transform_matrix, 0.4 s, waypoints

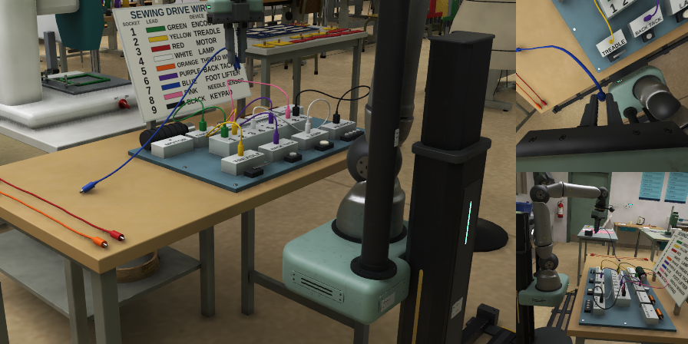R 311 139 294, -8 3 -100, -43 -90 0, 13. Base. Camera -645 1133 539, 63 -70 -34, -74 -67 1
matrix: 0.898 -0.433 -0.077 0.311 -0.431 -0.902 0.033 0.139 -0.084 0.004 -0.996 0.294; gripper: 0.013
base: 0.000 0.000 0.000

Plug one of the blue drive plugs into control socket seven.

matrix: 0.841 -0.530 0.114 0.373 -0.523 -0.848 -0.084 0.003 0.141 0.011 -0.990 0.271; gripper: 0.000
